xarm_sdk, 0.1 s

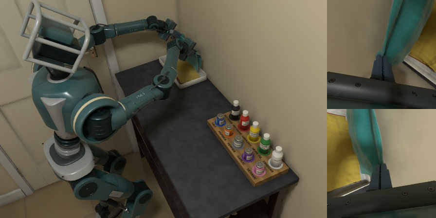R 736 66 972, 75 23 -62, 66 -16 74, 2. L 779 251 981, 76 -4 -65, -64 15 -75, 2. Base. Camera -150 -1011 1897, 37 62 -69, 80 -60 -11
right.set_servo_cartesian([735.9, 66.2, 972.3, 129.9, -15.7, 94.4])
right.set_gripper_position(13)
left.set_servo_cartesian([778.9, 250.7, 980.6, -131.0, 5.2, -97.4])
left.set_gripper_position(14)
base.move(0.0, 0.0, 0.0)

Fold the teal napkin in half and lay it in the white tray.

right.set_servo_cartesian([735.6, 66.4, 972.4, 129.9, -15.6, 94.4])
right.set_gripper_position(0)
left.set_servo_cartesian([778.9, 251.0, 980.9, -131.0, 5.2, -97.3])
left.set_gripper_position(0)
base.move(-0.2, -0.2, 0.0)
